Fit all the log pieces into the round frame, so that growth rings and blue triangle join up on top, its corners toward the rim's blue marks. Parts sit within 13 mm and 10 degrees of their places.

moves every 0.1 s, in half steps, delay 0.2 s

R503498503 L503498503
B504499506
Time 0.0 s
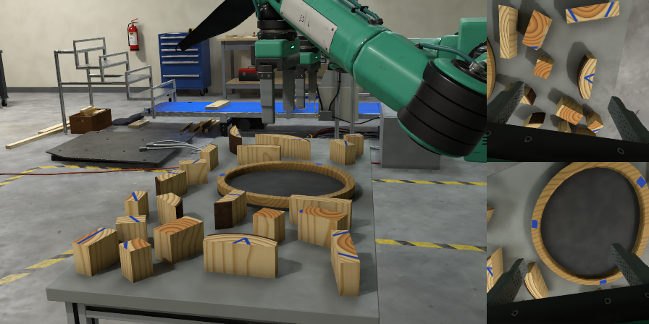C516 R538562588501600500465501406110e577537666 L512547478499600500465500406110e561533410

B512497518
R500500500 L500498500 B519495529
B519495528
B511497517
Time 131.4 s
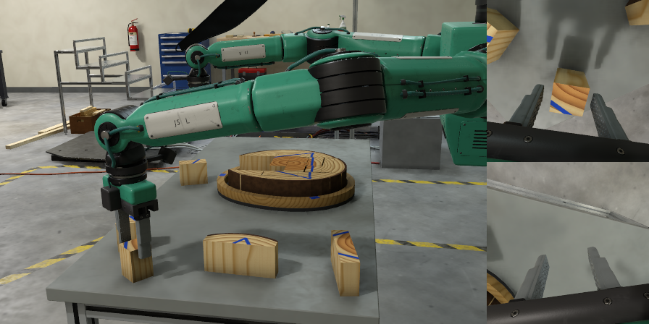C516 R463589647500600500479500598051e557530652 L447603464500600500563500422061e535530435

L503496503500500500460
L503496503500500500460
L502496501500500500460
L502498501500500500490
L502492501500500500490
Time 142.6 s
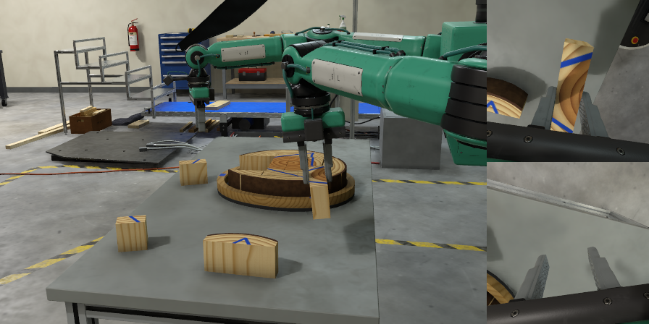C516 R463590647500600500479500598051e557530651 L529580488508600499599492491030e568528406

L463500630501504493500e389454616
L463498630501504493500e400462625
L463496630499506494500e410470628
L465498631499506494500e421480631
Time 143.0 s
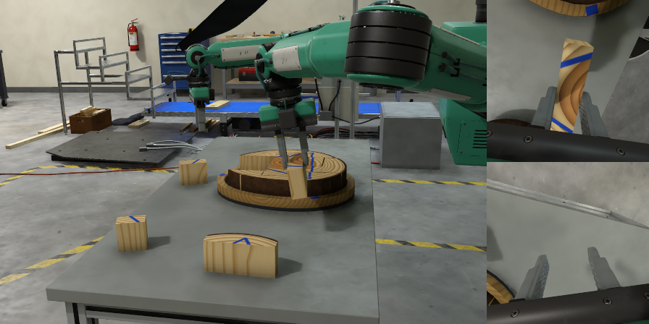C516 R463589647500600500479500598051e557530652 L522580515514599498598486488029e543514428

L463500630501504493500e432492630
L462498632501504493500e441500635
L462498632499504494500e450506637
L464498629499506494500e460510638
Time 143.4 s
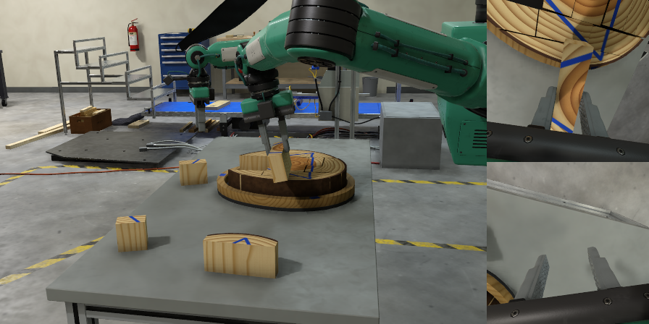C516 R463589647500600500479500598051e557530652 L514580542520598496597480484029e527509455

L466498620499504494500e470514631
L468498608499504494500e481516621
L474498585
L482498560501502498500
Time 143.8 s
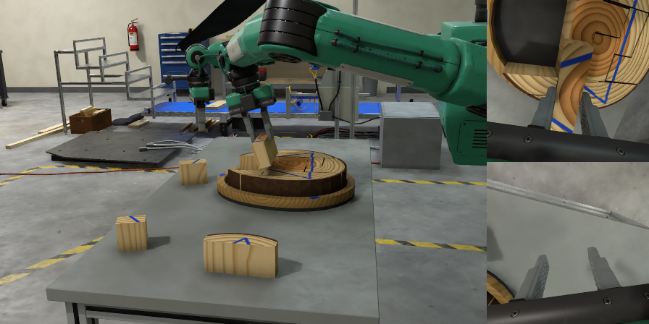C516 R463589647500600500479500598051e557529652 L507580568525597494595475481029e519510483

L490500531
L497500510
hold
hold
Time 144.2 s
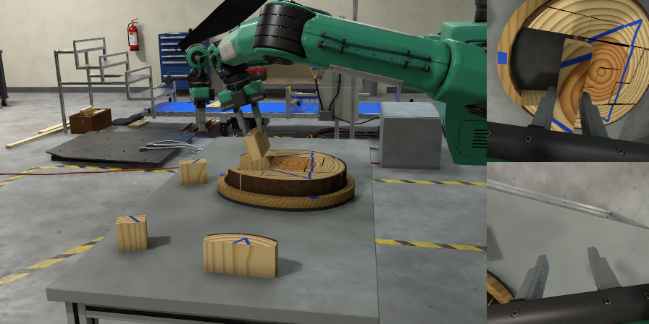C516 R463589647500600500479500598051e557529652 L503580582527596494594472480029e518513498

hold
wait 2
L500498497
hold
hold
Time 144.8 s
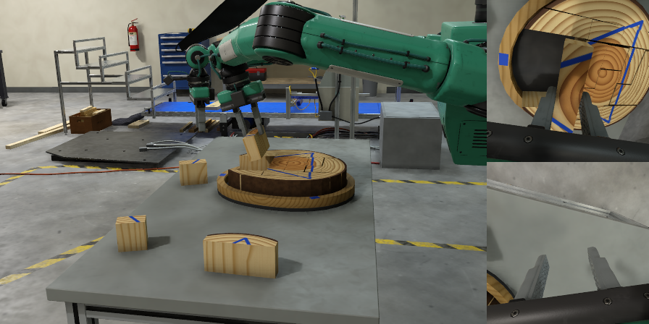C516 R463589647500600500479500598051e557529652 L503580582527596494594473480029e518513498

hold
L504508498
L506520499503500500500
L506542499
L504556498
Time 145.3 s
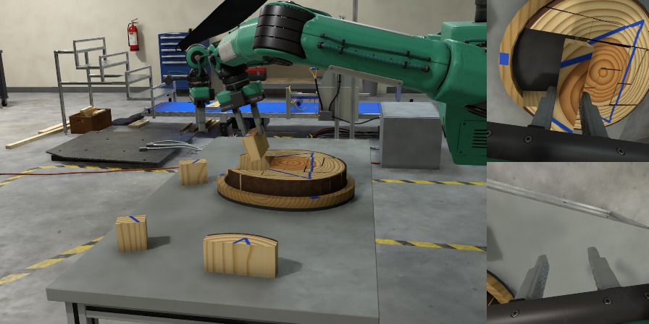C516 R463589647500600500479500598051e557529652 L502581582527596494594473480029e518513498

L504562498
L503556500e495526512
L506542499e497520510
L510526498
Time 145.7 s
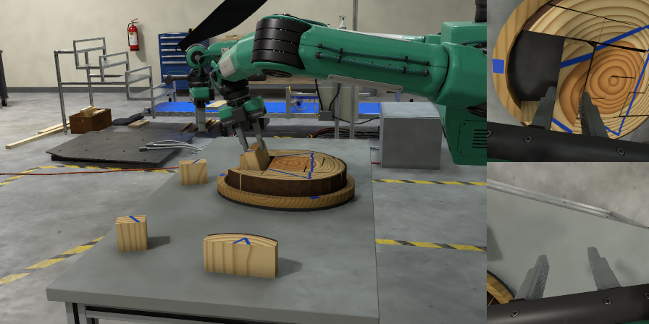C516 R463589647500600500479500598051e557529652 L503591582527596495594473480029e516519497

L515514497
L514510496
L510508498
L506506499
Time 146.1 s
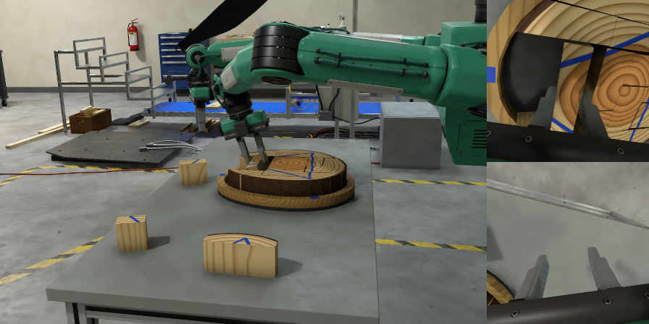C516 R463589647500600500479500598051e557529652 L504599581527596495594473479029e516522498

L502502501
hold
hold
L501498498
